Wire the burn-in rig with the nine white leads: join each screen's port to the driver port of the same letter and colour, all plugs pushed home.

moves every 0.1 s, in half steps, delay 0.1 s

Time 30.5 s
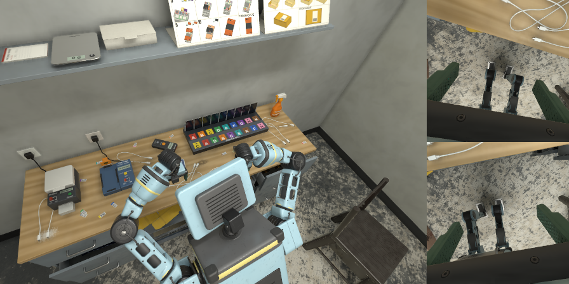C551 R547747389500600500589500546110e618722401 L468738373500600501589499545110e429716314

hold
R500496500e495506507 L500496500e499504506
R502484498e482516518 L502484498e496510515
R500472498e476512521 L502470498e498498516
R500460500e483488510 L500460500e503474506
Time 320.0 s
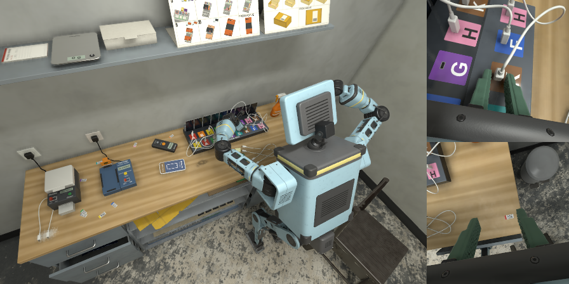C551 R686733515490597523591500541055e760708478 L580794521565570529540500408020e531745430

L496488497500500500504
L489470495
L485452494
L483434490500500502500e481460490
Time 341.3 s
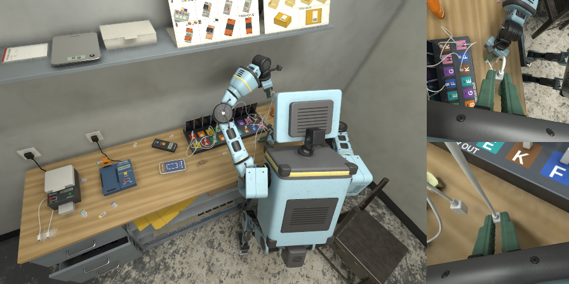C551 R603796492440575528539496592010e710735468 L591687486542591502507499400010e524680438

R549496502499490494500 L500494500
R553496503499490492500 L500494500
R555496505499488492500e535464488 L502492500
R557496503499488492500 L500492500
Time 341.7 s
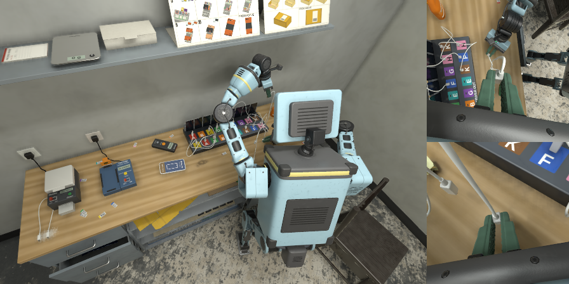C551 R613795492442578523532495595010e718730466 L591686486542591502506499400010e525679438

R557496503499488492500 L500494500
R557498505499488492500 L500494500
R556498511499488492500 L500492500
R554500513499488492500 L500492500
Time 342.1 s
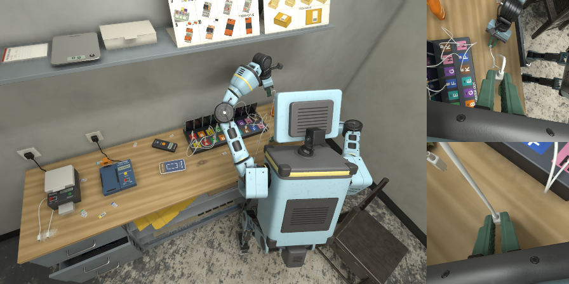C551 R626794493445581517522494597010e726724462 L591684486542591502506499400010e526678438

R555500517499486492500 L500494500
R555500521499486492500e524496485 L500494500
R551502524499486494500e521498487 L500494500
R551502524499486494500 L500492500
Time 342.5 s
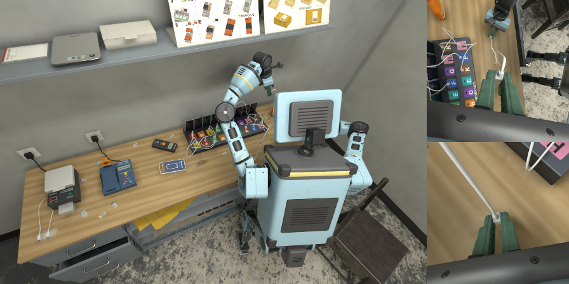C551 R638794496448585511512495599010e733724458 L591683486542591502507499400010e526678438

R553504524499486492500 L500492500
R553502524499488492500 L500492500
R553504522499488494500 L500494500
R553502524499486494500 L500494500
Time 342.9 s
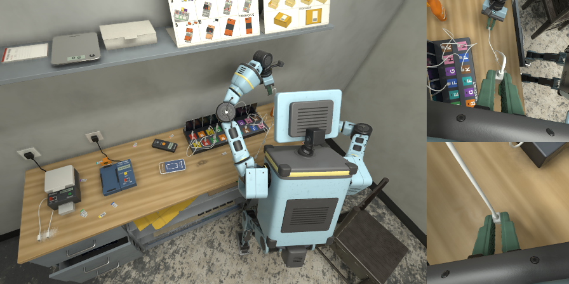C551 R649795501452587505502495600010e737725455 L591681486542591502506499400010e527677438

R553502524497486494500e509502493 L500492500
R551502524497486494500e505500495 L500492500
R553502524499486494500e504504498 L500492500
R551502522499486494500e500504500 L500494500
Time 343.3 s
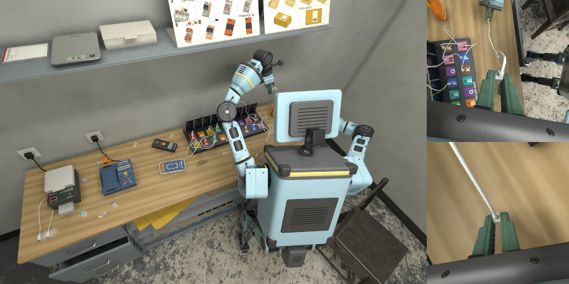C551 R661795506455589498491497600010e739726454 L591679486542591502506499400010e528676438

R547504518498488496500e500504500 L500494500
R538502517498490496500e496500502 L500496500
R528502513498492496500
R515498508500494498500 L500498500
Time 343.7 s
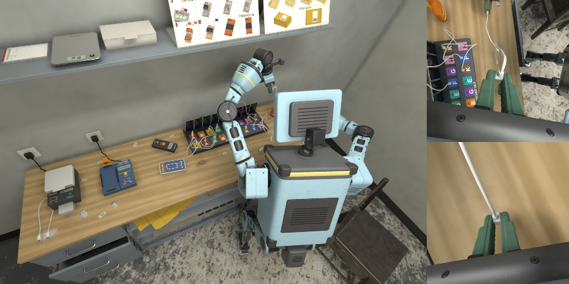C551 R671796510458590493481499598010e739727454 L591678486542591502506499400010e529676438

R506502503
R502500502
hold
hold
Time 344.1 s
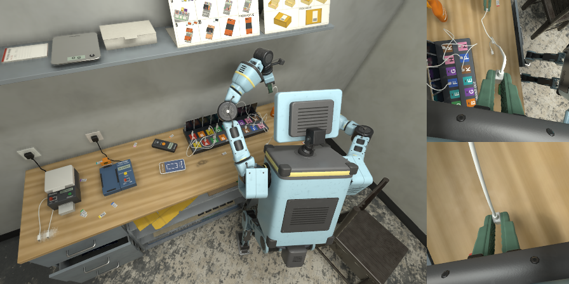C551 R674796511459591491479500598010e738727454 L591678486542591502506499400010e529676438

hold
hold
hold
hold
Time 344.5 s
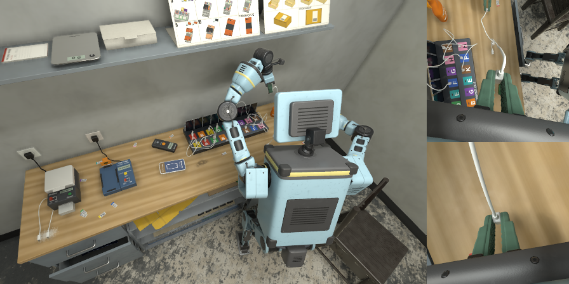C551 R674796511459591491479500598010e739727454 L591678486542591502506499400010e529675438

hold
hold
hold
hold
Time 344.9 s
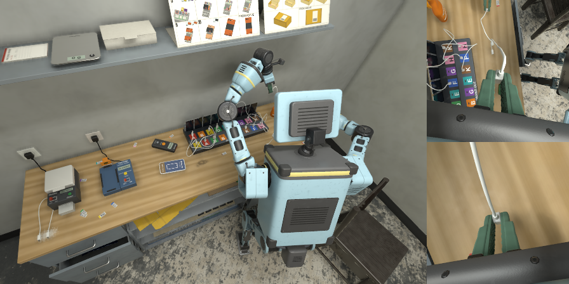C551 R674796511459591491479500598010e739727454 L591678486542591502506499400010e529675438

hold
hold
hold
hold
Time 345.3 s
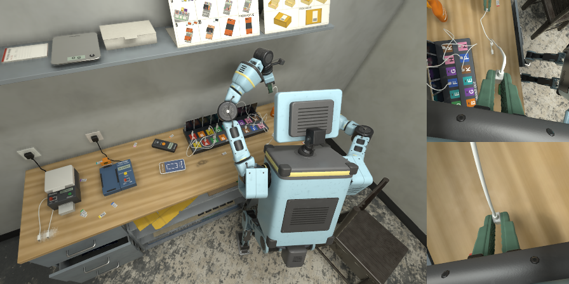C551 R674796511459591491479500598010e739727454 L591678486542591502506499400010e529675438

hold
hold
hold
R502500502 L496498497
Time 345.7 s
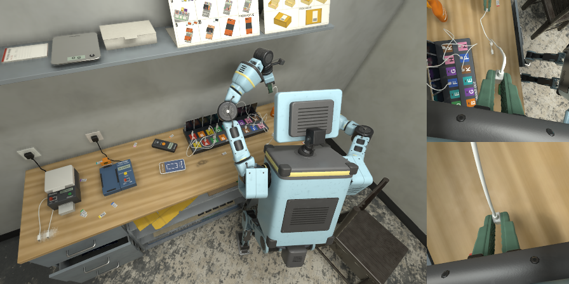C551 R674796511459591491479500598010e739727454 L591678486542591502506499400010e529675438

R506502503 L489498493
R513504504502498498500 L483498490
R517504506501498496500 L478498487
R521504509501496496500 L470496484
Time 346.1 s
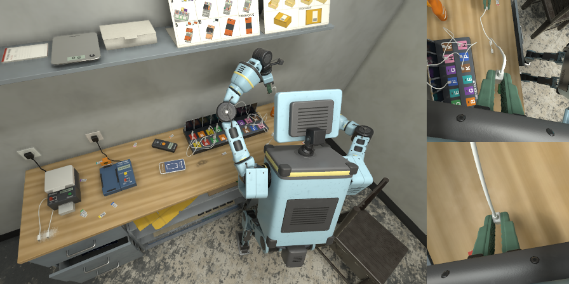C551 R675796512459591492478499598010e739727454 L589678484542591502507499400010e527676437

R526506511501496496500 L465494480
R525506509500496496500 L463494480
R525506509500496496500 L461496479e473502479
R526508511501496494500 L461496479e473502477
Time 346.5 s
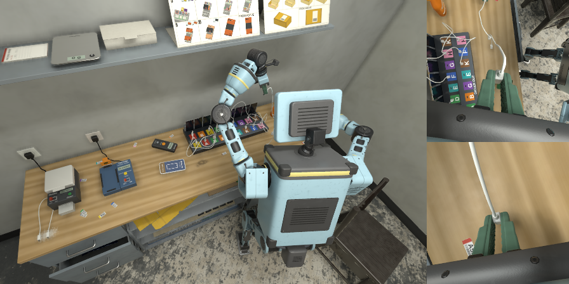C551 R680797514462592491476500597010e739728454 L582677481542591502507500400010e521677434

R526506511501496494500 L461494479
R523504509501496496500 L463494478
R519506508502496498500 L465496478
R513504506 L469496482
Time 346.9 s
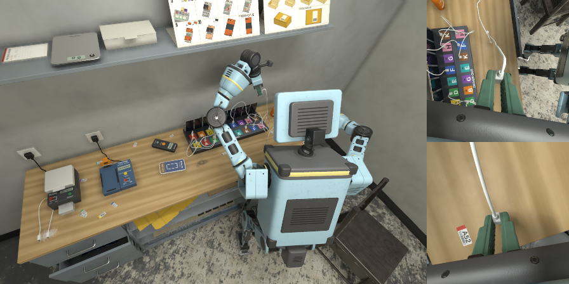C551 R685799516466594490472500596010e738729454 L574676476542591502506500400010e515678430

R509502505500498498500 L474496485
R504500501 L483498490
L489498493
L494498497
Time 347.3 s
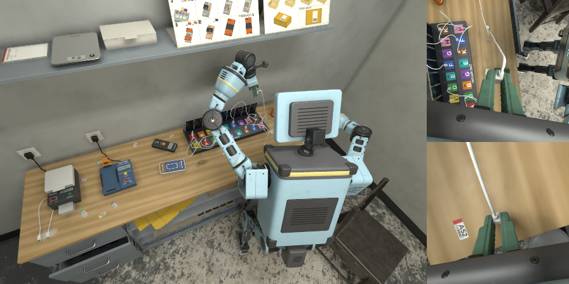C551 R688799517467594490471500596010e738729454 L568675473542591502507500400010e512679427

hold
hold
hold
hold
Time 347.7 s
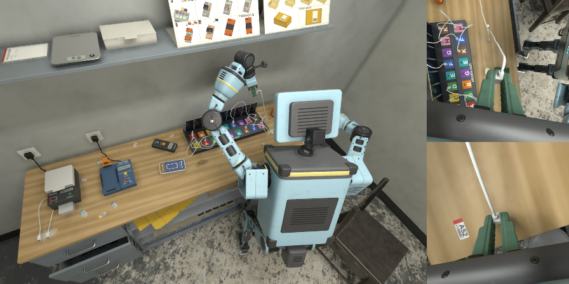C551 R688799517467594490471500596010e738729454 L567675472542591502506499400010e511679427

hold
hold
hold
hold
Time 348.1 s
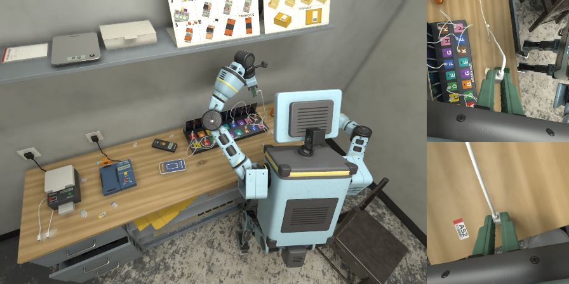C551 R688799517467594490471500596010e738729454 L567675472542591502506499400010e511679427

hold
hold
R498500500502500498500 L506504503500502498500
R498500502503500494500 L515510508500504498500
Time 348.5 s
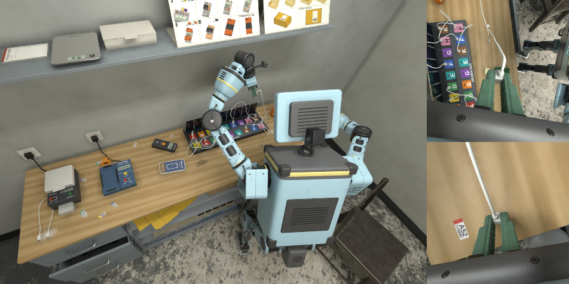C551 R688799517467594490471500596010e738729454 L567675472542591502506499400010e511679427

R497500504507498489500e495484505 L528520515500506498500e507502511
R493500505508496487500 L539526521500506496500e510504515
R493500505510496483500 L545530525499508494500
R493502505512494480500 L547532524499510494500
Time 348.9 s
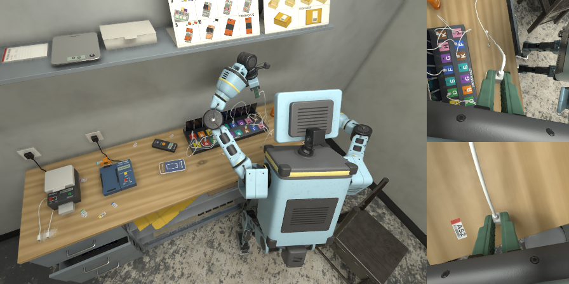C551 R687799518474596494469498595010e737726455 L573679475544590500503499400010e513680429

R493500507512494480500 L550532526500510496500
R493500507510496483500 L550530526500508496500
R491500505510496483500 L549532524501508494500
R493500507510494481500 L547532524501510494500e519512524
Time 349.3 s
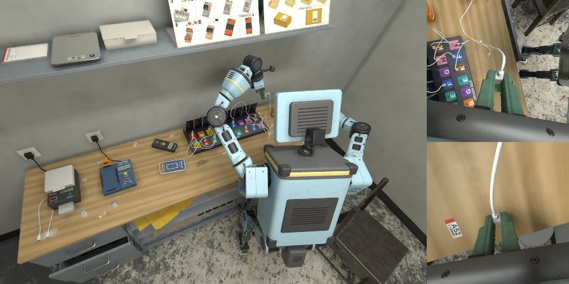C551 R685799519489599501465495594010e734723457 L584686481547588496495498400010e517683436

R493500505510494481500 L548532526499510494500e523510523
R493500505510496481500 L550532526499508494500
R493500505510496481500 L550532526501508494500
R491500505510496481500 L547532524501508494500
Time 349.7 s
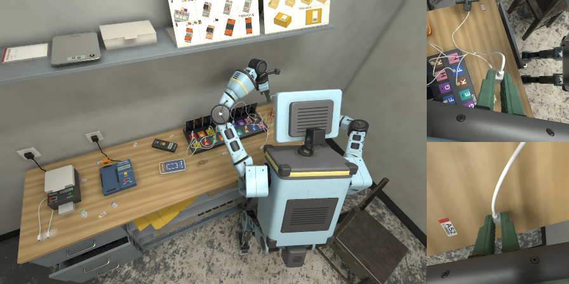C551 R684799520503600509461493592010e730721460 L595693486550586493488499401010e523686442

R493500507510496481500e471484514 L543528519501508494500
R493500507508494481500 L538524511499508494500
R493500505508494481500 L528518497500506496500
R493502505508496481500 L516510484500504498500e494500497
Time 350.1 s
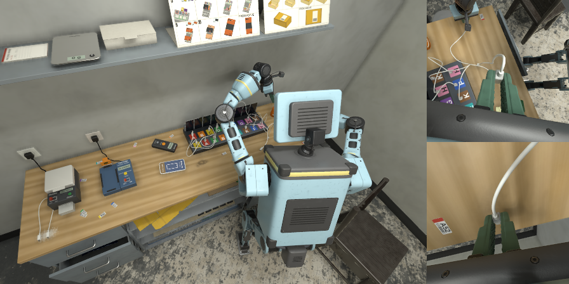C551 R682799522517597516457493590010e724718462 L604699490553584490482499402010e528690447

R493504505508496481500 L509504473500502498500
R493506505508496481500 L504502467500502496500
R493508505508496481500 L502504466
R493506505508496481500 L502502466500504498500
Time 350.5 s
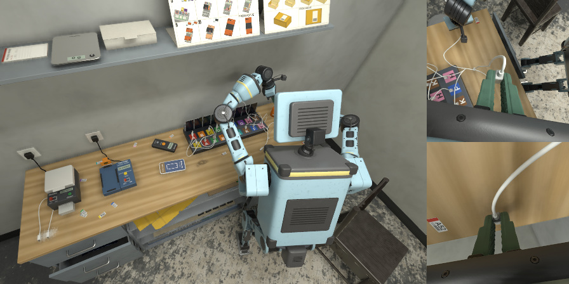C551 R681800523531593522453495588010e717717465 L607701485555583489480500402010e525690446

R495504505508496481500 L502496468500504498500
R493504505508496481500 L501492472
R495506505508496481500 L496482480
R495508505506496481500e475522509 L492470487e499484490
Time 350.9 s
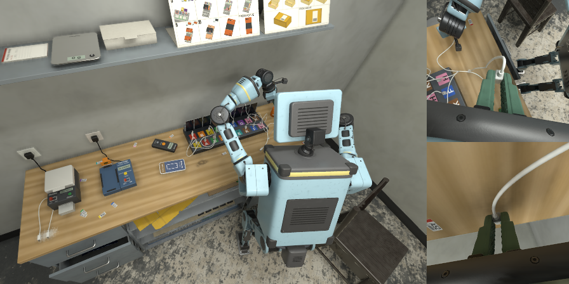C551 R679801524543586528449497586010e710717468 L607700478556582487478500402010e522691444

R495508505504498485500e481524506 L489462493e502478488
R496508502503500490500 L488458498
R498508500 L486456498
R500510500 L486454498
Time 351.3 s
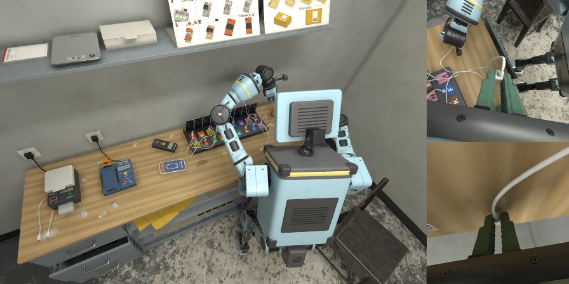C551 R678803525552579532448500585010e705721469 L605693476556582487478500403010e522687442

R500510500500498500500 L488456499
R500506500 L490462499
L492472499
L494482501
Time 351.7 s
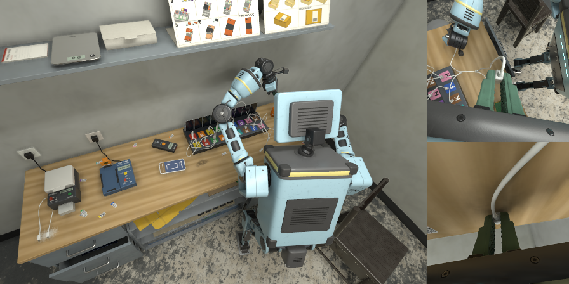C551 R678804525553579533447500585010e704722470 L602683476556582487478500403010e525684441

L498492500
hold
hold
hold
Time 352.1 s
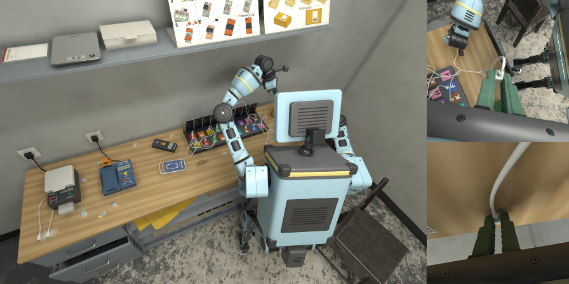C551 R678804525553579533447500585010e704722470 L601681476556582487478500403010e526683441

L501506506e498498496
L505514509
L510524515
L513536523500498502500
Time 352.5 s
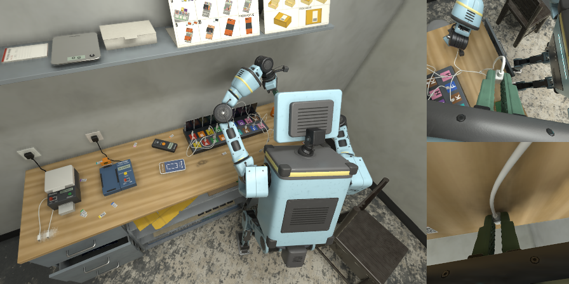C551 R678804525553579533447500585010e704722470 L602682477556582487478500403010e525683441

L515544526
L518546528500498502500
L515546526500496502500
L513540523e503508508
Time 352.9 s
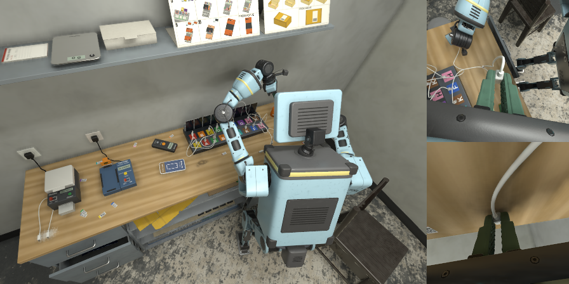C551 R678804525553579533447500585010e704722470 L605691482555583488479500402010e527687444

L510530517500498502500e502504504
L507516511
L503508506
hold
